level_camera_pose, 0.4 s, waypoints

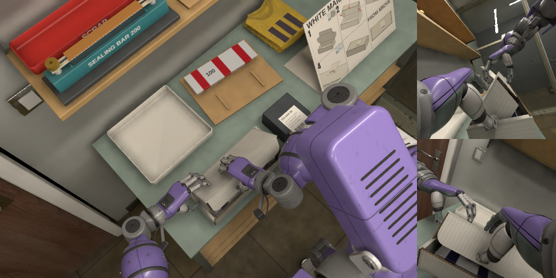R -15 1062 328, -30 95 11, -66 -29 69, 54, tips 15 12 124, 21 80 126, 4 82 125, -12 78 121. L -106 1086 291, 63 71 32, -38 64 -67, 64, tips 16 -6 122, 21 -85 125, 4 -85 125, -12 -85 122. Base. Camera 1199, -7 92 40, 100 8 0
R496765332470595511434471569054t500500500i500500500m500500500r500500500 L474772323563571532462564433064t500500500i500500500m500500500r500500500 B500500500

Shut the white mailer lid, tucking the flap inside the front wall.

R496768333466593517436464568039t500504500 L473774322563571532463564432073t499509499i500501500
